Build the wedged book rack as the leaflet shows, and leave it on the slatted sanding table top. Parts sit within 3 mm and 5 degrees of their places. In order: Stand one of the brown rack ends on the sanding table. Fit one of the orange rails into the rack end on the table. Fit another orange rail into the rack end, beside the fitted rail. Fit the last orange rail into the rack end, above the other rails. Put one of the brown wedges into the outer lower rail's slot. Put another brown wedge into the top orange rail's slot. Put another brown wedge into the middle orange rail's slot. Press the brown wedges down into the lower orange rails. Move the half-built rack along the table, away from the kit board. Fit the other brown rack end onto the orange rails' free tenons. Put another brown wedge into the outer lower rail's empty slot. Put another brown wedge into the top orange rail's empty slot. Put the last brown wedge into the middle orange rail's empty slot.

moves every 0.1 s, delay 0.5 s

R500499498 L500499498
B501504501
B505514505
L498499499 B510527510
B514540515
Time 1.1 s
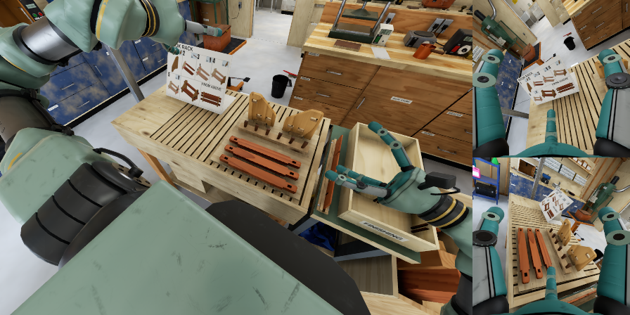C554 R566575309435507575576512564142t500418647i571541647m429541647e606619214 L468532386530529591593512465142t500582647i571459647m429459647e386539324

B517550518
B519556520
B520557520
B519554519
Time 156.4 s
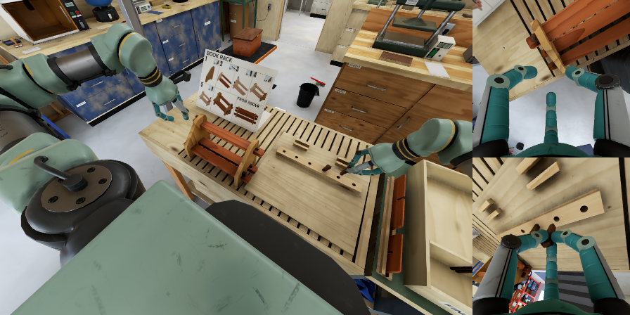C554 R607624333471594519491517402008t500486646i508504645m489507646e626566251 L447594373515596522583500445050t500533647i529484647m472484647e381545318

R464476505501500501500
R454471507502501502500
R447467508
R444465509502501502500t500503499i499500499m502496499
R443464509502501502500
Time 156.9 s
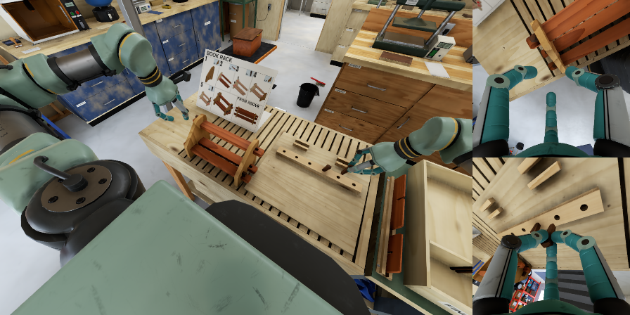C554 R607623333471594519491517402008t500486646i508504645m489507646e627566251 L447594373515596522583500445050t500533647i529484647m472484647e381545318

R443465509503501503500
R442467508e483493526
R441471508503501502500e480496528
R438479507502501502500
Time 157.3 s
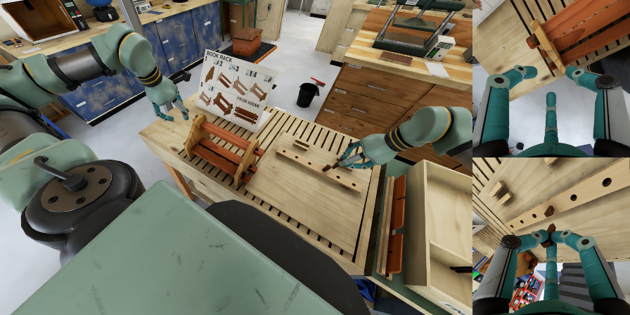C554 R594615335470593520490518402008t500486646i508504645m489507646e625563254 L447594373515596522583500445050t500533647i529484647m472484647e381545318

R436487507503501503500
R434495506
R433500506503501503500
R434502506
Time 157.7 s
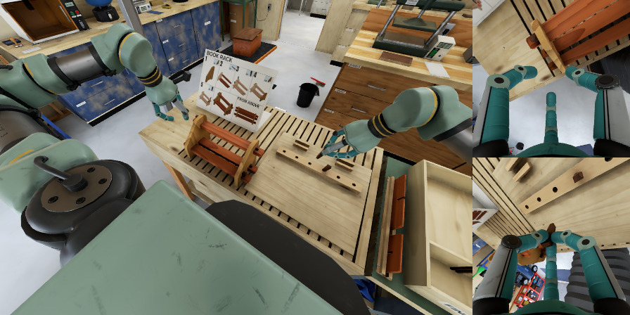C554 R576604339469592523489521403008t500486647i507504644m489507646e622560260 L447594373515596522583500445050t500533647i529484647m472484647e381545318

R436504506503501502500
R445505507
R455507508502500502500
R466509509
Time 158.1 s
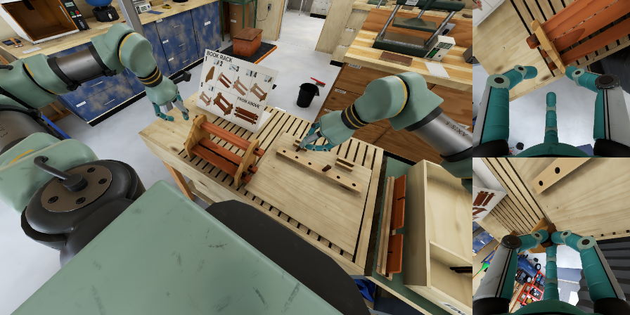C554 R555599341467591526487523403008t500486647i507504644m489507647e614560269 L447594373515596522583500445050t500533647i529484647m472484647e381545318

R475511509
R485508506
R493504503
hold
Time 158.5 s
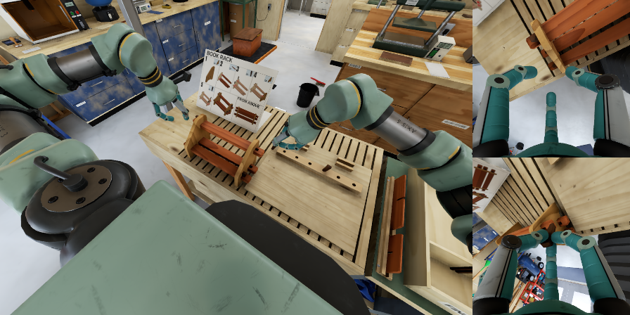C554 R535601344465589528486525404008t500486647i507504644m489507647e604563278 L447594373515596522583500445050t500533647i529484647m472484647e381545318

hold
hold
R501499497500501500500i501500501m504496498
R501499497500501501500
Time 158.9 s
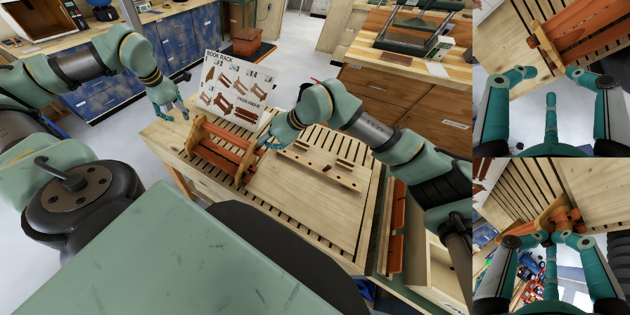C554 R525604347464589529486525404008t500486647i507504644m489507647e597565283 L447594372515596522583500445050t500533647i529484647m472484647e382545318

R500501497i499500500
R499503498
R499503499
R499502499
hold
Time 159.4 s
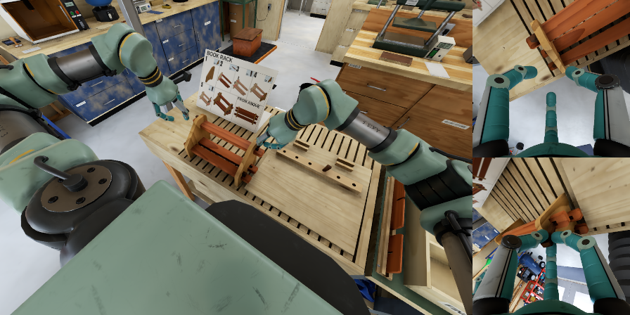C554 R524605348464589529486525404008t500486647i508504645m489507646e596566283 L447594372515596522583500445050t500533647i529484647m472484647e381545318

hold
R500500498
R500502498
R499504499500500499500
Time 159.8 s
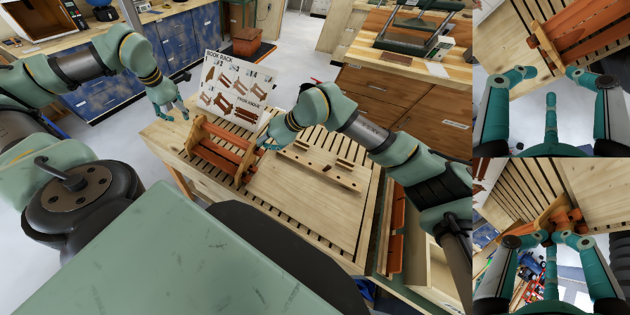C554 R524606347463588529485525404008t500486647i508505645m489507646e597567283 L447594373515596522583500445050t500533647i529484647m472484647e381545318

R499505499499501498500
hold
R500501499
hold
hold
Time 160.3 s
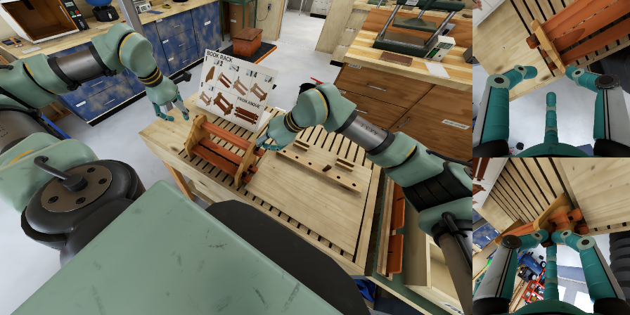C554 R524606347463588529485525404008t500486647i508505645m489507646e596567283 L447594373515596522583500445050t500533647i529484647m472484647e381545318

R498500500498500496500t500505498i498498499m504495497
R496502501495500493500t500506497i496497497m507493495
R493505503494499490500t500507497
R493507503493500490500t500505498i497498498m505495497
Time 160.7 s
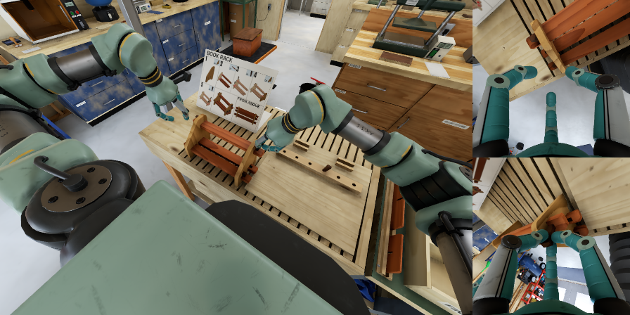C554 R524608348465589529484524404008t500486647i508505645m489507646e595567283 L447594373515596522583500445050t500533647i529484647m472484647e382545318

R495506501t500501499i499500500m501498499
R499503499497500496500t500499500i501501501m499501500
R502500497t500498500i503502501m498501500
R503499496t500499500i501501500m499500500
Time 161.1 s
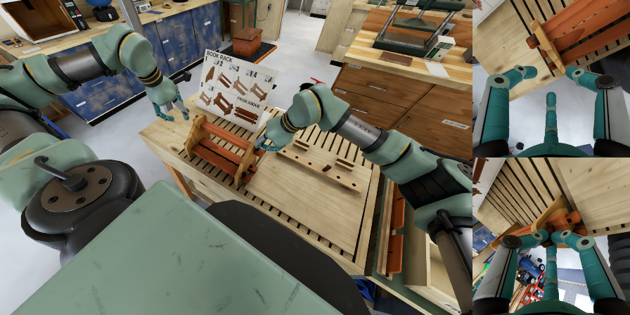C554 R523609348468591527485523404007t500486646i507504645m489506646e594566285 L447594373515596522583500445050t500533647i529484647m472484647e381545318

Rt500499500i502501500m499500500
Rt500497500i503502500m497501500
hold
Rt500499500i504502501
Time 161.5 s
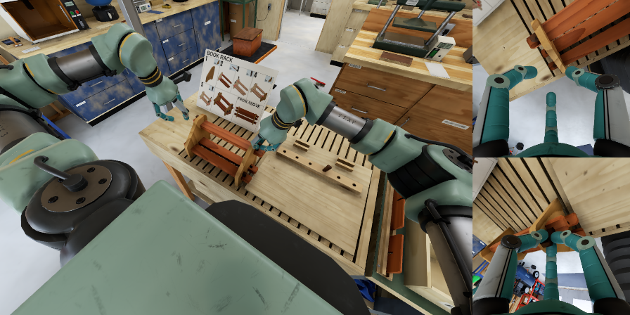C554 R522611349476595521487518403008t500485647i507504645m488507646e588562289 L447594372515596522583500445050t500533647i529484647m472484647e382545318

Ri504502501m499501500
R501497498
R506489495i503501501
R512480493500502501500t500496500i505503501m497502500
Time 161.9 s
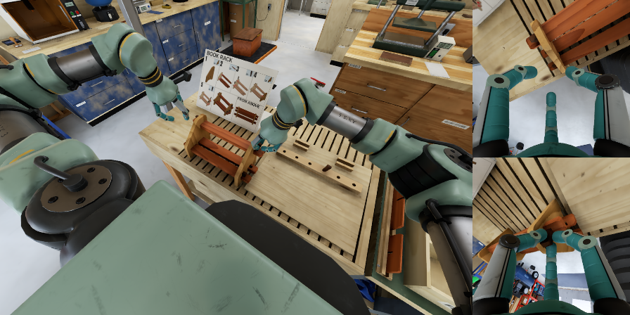C554 R522611349476595521487518402013t500483647i509506645m487508646e588561289 L447594372515596522583500445050t500533647i529484647m472484647e381545318

R524476492499507503500
R534477493498512506500t500497500i503502500e525498486
R543482493497517508500
R547486494496519509500
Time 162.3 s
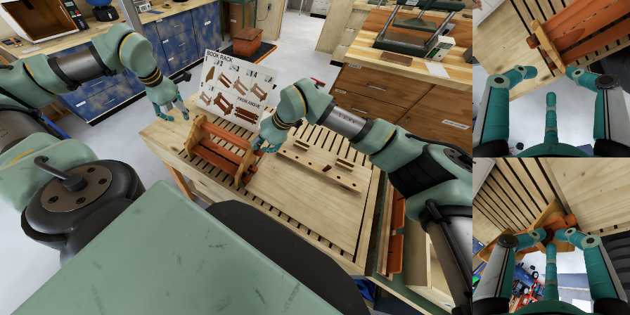C554 R522611348476595521487518402018t500482647i514508646m485509646e588561289 L447594372515596522583500445050t500533647i529484647m472484647e382545318

R549487494495520510500
R549488495495521510500
R549491495495521510500
R550495495495521510500
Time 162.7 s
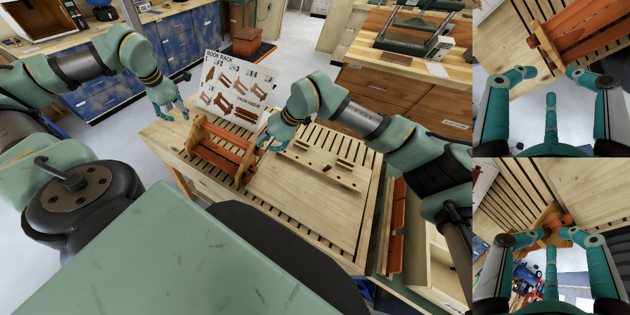C554 R528605347475595521481517403026t500479647i518511647m482510646e594559286 L447594372515596522583500445050t500533647i529484647m472484647e382545318

R552503495495521510500
R554511495495521510500
R556522494494521510500
R557530495494520510500
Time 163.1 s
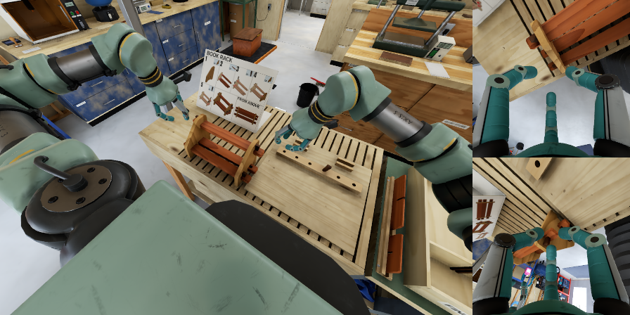C554 R543601346470593523459509409027t500478647i518511646m482511646e604561279 L447594373515596522583500445050t500533647i529484647m472484647e381545318

R557537494493519510500
R556540495494519510500
R554540494494518510500
R550539495495517509500
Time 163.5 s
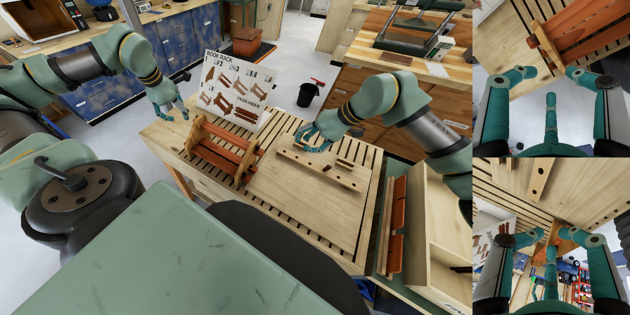C554 R559601345465590525439498421027t500478647i518511646m482511646e613564270 L447594373515596522583500445050t500533647i529484647m472484647e381545318

R538535495496513507500
R524530496497509504500
R511520497
R504510498
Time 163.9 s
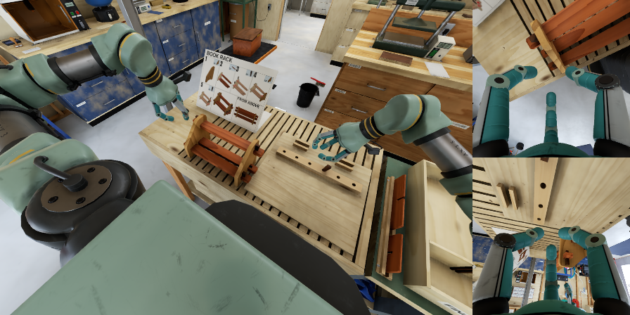C554 R577612344461588526424485437027t500478647i518511646m482511646e618572261 L447594373515596522583500445050t500533647i529484647m472484647e381545318

hold
hold
hold
R501506498501501500500
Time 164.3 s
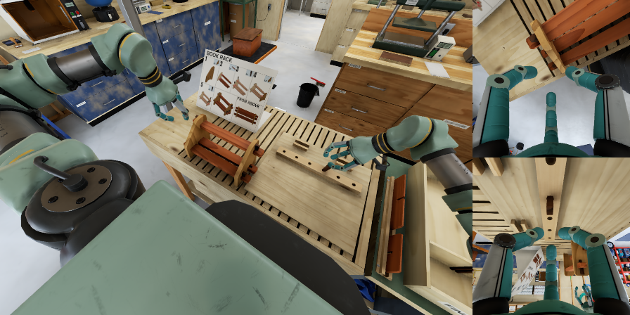C554 R591624343457586528417475451027t500478647i518511646m482511646e619579256 L447594373515596522583500445050t500533647i529484647m472484647e381545318

R501514497
R501520497
R501520497
R500514498500501500500
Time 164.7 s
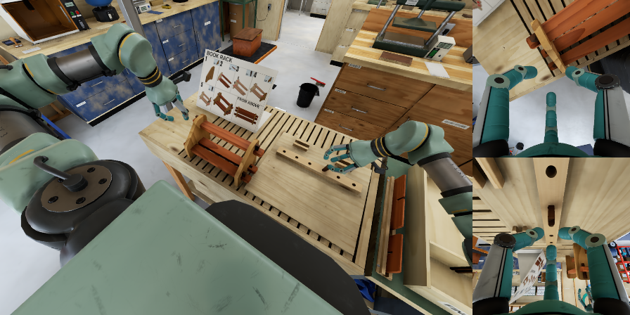C554 R592627343458586528416474452027t500478647i518511646m482511646e619580256 L447594373515596522583500445050t500533647i529484647m472484647e381545318

hold
hold
Rt500504500i497498500m503498500
Rt500505500i496498500m504498500
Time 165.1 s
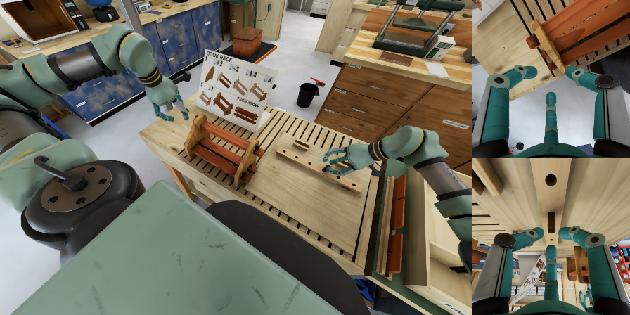C554 R592632343458586529416475453027t500478647i518511646m482511646e619582255 L447594373515596522583500445050t500533647i529484647m472484647e381545318

Rt500505500i496498500m504498500
Rt500505500i496498500m504498500
Rt500504500i496497500m504498500
Rt500502499i498499499m502499499
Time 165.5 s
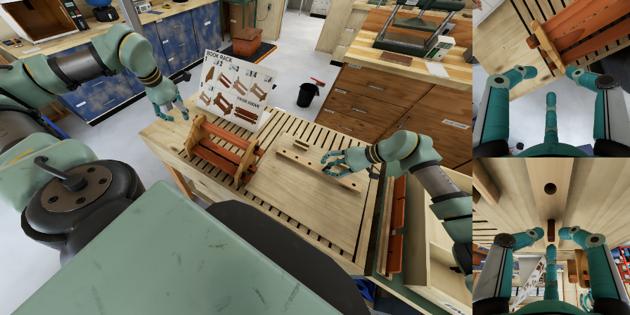C554 R592634343458586529415474454027t500479647i518511646m482511646e618584255 L447594373515596522583500445050t500533647i529484647m472484647e381545318

Rt500503498i496497498m504497498
hold
R500497498t500503499
R500491498e499499502
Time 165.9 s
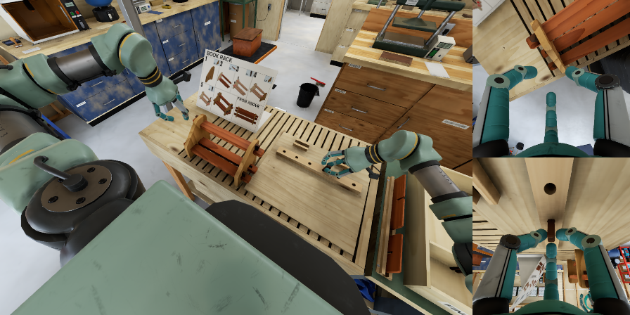C554 R592634343458586529415474454015t500485647i514508647m486508646e618584255 L447594373515596522583500445050t500533647i529484647m472484647e381545318

R500482498e500496504
R501475498e502491503
R501471499
R500472498
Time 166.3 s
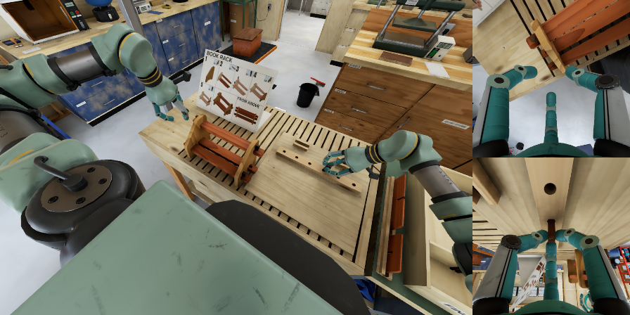C554 R592634343458586529415474454010t500487646i512507646m490506645e618584255 L447594373515596522583500445050t500533647i529484647m472484647e381545318

R500475499
R499483498
hold
hold
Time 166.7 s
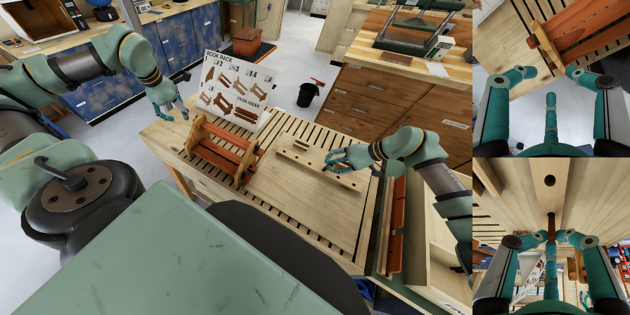C554 R592630343458586529415474454009t500487646i512508646m491505645e618583254 L447594373515596522583500445050t500533647i529484647m472484647e381546318

hold
hold
R488496498502499503500
R475494497504499505500
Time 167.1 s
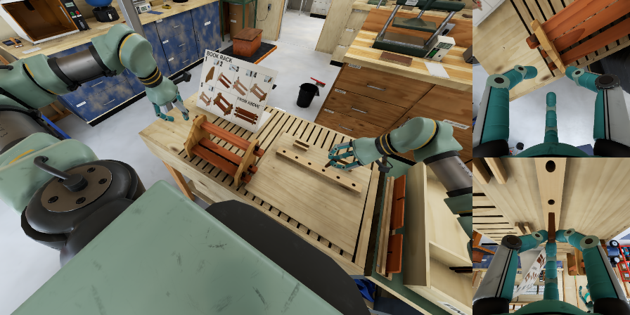C554 R592623343458586529415475454009t500487646i512508646m491505645e620579255 L447594373515596522583500445050t500533647i529484647m472484647e381545318

R457492496507499508500
R445490495508499509500
R437489494509498511500
R434488494510498511500
R432490493510498512500
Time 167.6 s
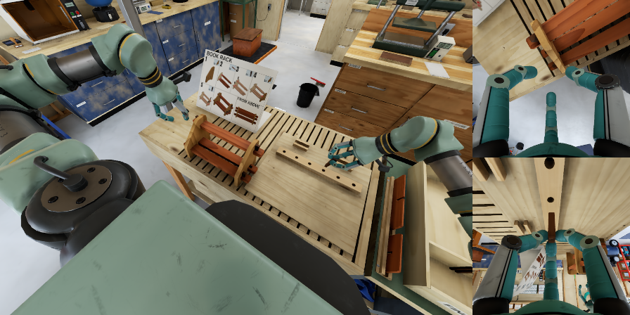C554 R591622343457585530416474453009t500487646i512508646m491505645e620579255 L447594373515596522583500445050t500533647i529484647m472484647e381545318

R432494492510498512500
R432500490510499512500
R432505489510499511500i498496499
R433509487510499511500
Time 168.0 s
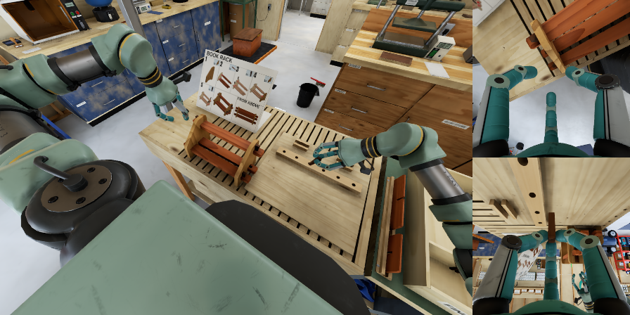C554 R573619342448578536419470449009t500487646i512508646m491505645e618586253 L447594373515596522583500445050t500533647i529484647m472484647e381545318

R435511487510498511500
R442512491508499509500
R451512496506499507500
R462513503
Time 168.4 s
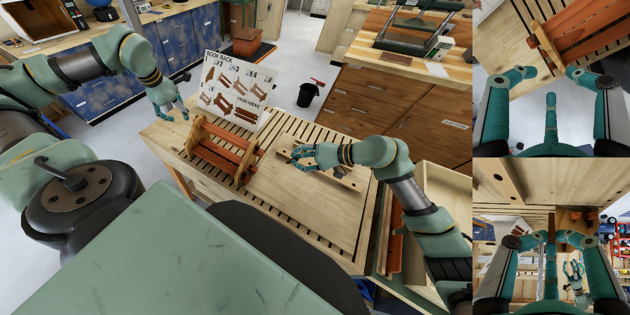C554 R551618340438566543424465445009t500487646i512508646m491505645e612597251 L447594373515596522583500445050t500533647i529484647m472484647e381545318

R472513507
R483509506501500501500
R492504503
hold
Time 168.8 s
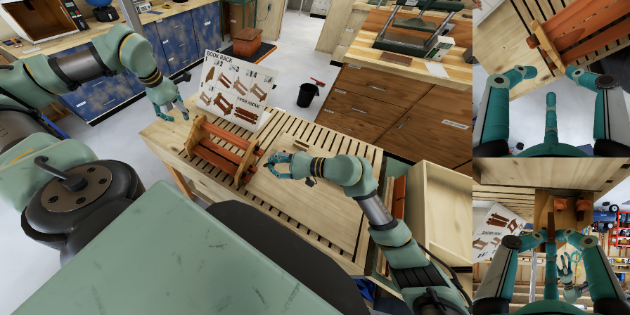C554 R531621337431554548429463440009t500487646i512507646m491505645e602610248 L447594373515596522583500445050t500533647i529484647m472484647e381546318

hold
hold
hold
R499498499499499501500
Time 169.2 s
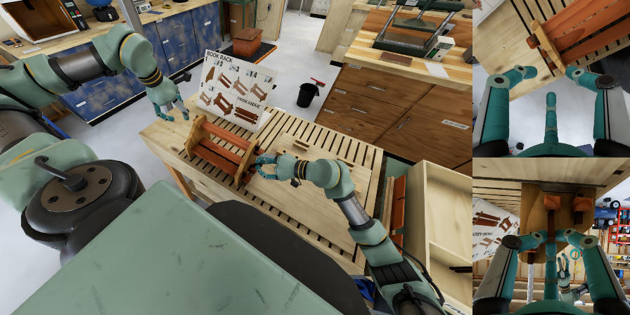C554 R521625339429551549430462439009t500487646i512507646m491505645e595615250 L447594373515596522583500445050t500533647i529484647m472484647e382546318

R499498499498498502500
R497498500498498501500
R497499500497499499500
R497500500498500498500
hold
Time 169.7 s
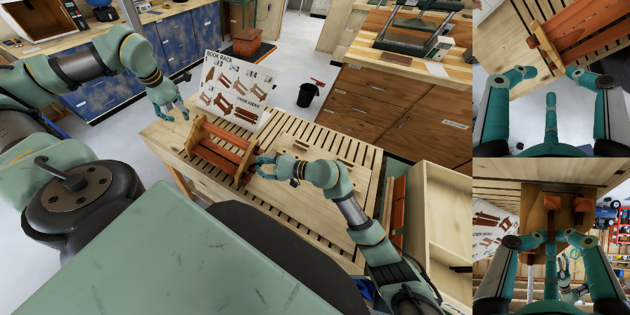C554 R521625339429551549430462439009t500487646i512507646m491505645e594615250 L447594373515596522583500445050t500533647i529484647m472484647e381546318

hold
R499499499500500499500
R498500500499500497500
R496501501497500495500
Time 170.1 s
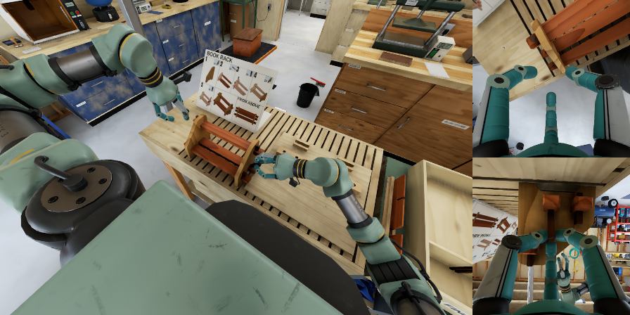C554 R520625339428552547432460439009t500487646i512507646m491505645e594615251 L447594373515596522583500445050t500533647i529484647m472484647e381546318

R496502502495500494500
R496502502494500494500
R497501501495500496500
hold
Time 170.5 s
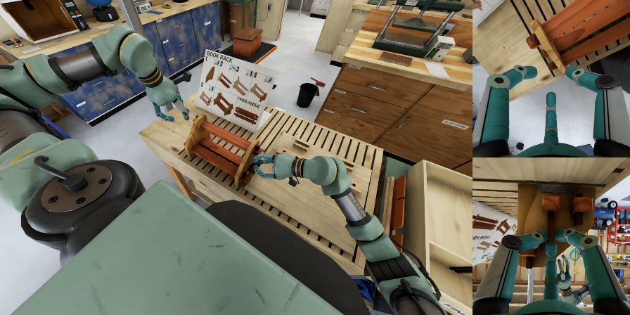C554 R520626339429553546431461439009t500487646i512507646m491505645e593614252 L447594373515596522583500445050t500533647i529484647m472484647e382546318

R500499499
hold
hold
hold
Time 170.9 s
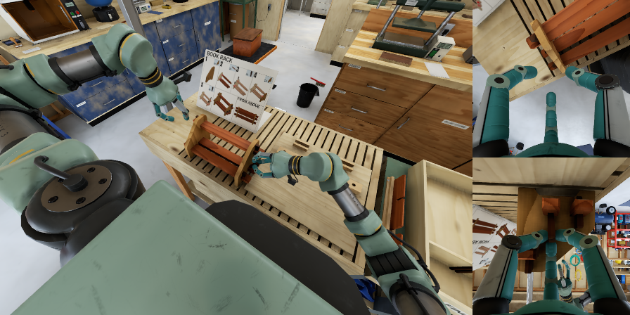C554 R519627340432559544429462441009t500487646i512507646m491505645e593612256 L447594373515596522583500445050t500533647i529484647m472484647e381546318

R499499499498501498500t500505498i493494496m504498498
R499499500497501497500t500508497i490493494m507496496
R498499501496500496500
R498499501496500496500t500506498i493494496m504498498
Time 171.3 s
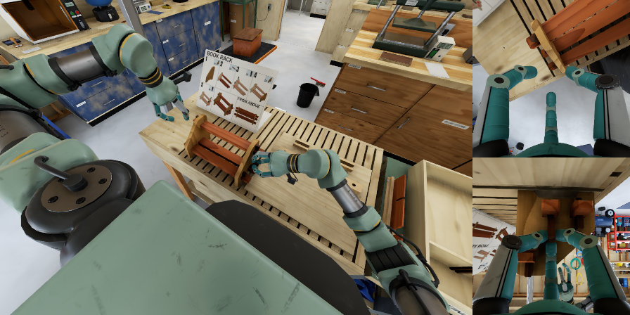C554 R519627341433562542428462442009t500487646i512507646m491505645e593610258 L447594373515596522583500445050t500533647i529484647m472484647e382546318

R499499500t500501499i498498499m501499500
R500499498t500499500i501500500m499501500
R502499497t500497500i502501500m498501500
R503499497t500497500i503501500m497502500
R503499497
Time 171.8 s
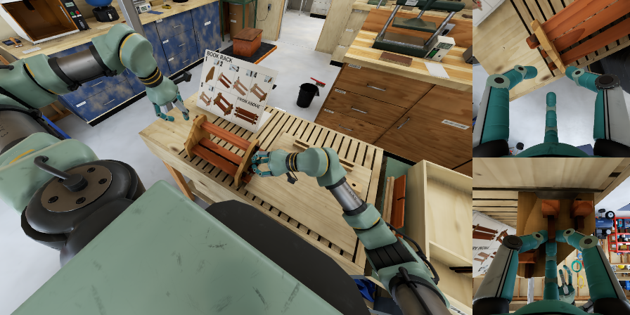C554 R518627341435564541427462444007t500488646i511507646m493504644e593609259 L447594373515596522583500445050t500533647i529484647m472484647e381546318

R503498497m497501501
R506495494499501498500t500499500m497502501
R512492490498502497500t500499500m496502502
R518493486498502496500t500499500
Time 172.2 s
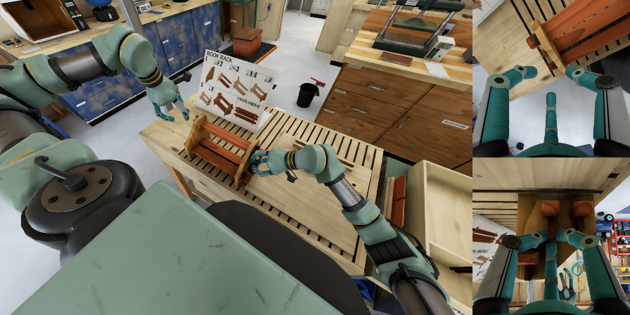C554 R518628341437567539426462444010t500486647i513508646m492505644e593608261 L447594373515596522583500445050t500533647i529484647m472484647e382545318

R522497484t500499500m498502501
R520505485500501499500
R516512488m499501500
R508515493
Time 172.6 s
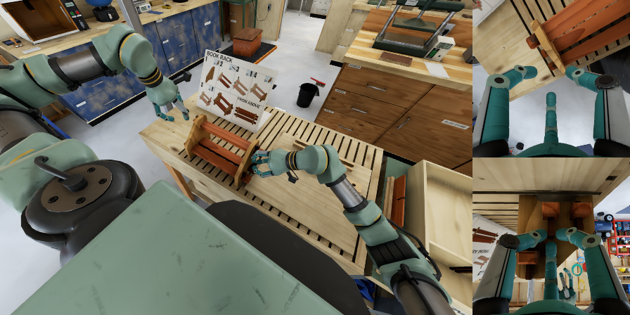C554 R519627340437567539426463445015t500483646i515509646m488506645e594607261 L447594373515596522583500445050t500533647i529484647m472484647e381545318

R502515498
R494509502
R489503506
R486498508
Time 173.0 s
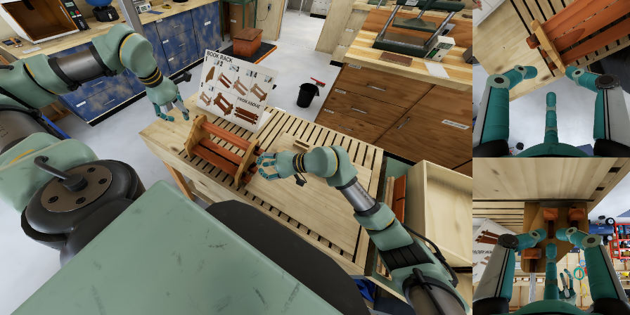C554 R525627336440570539423464447019t500482646i515509646m485509646e599606258 L447594373515596522583500445050t500533647i529484647m472484647e382546318

R485496509
R486493508
R488490506
R492484503
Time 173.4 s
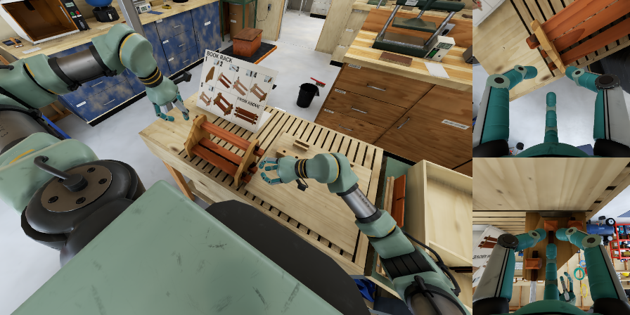C554 R527632335440570539423464447019t500482646i515509646m485509646e599608255 L447594373515596522583500445050t500533647i529484647m472484647e381546318

R497479500
R503474497
R508472494
R508478494
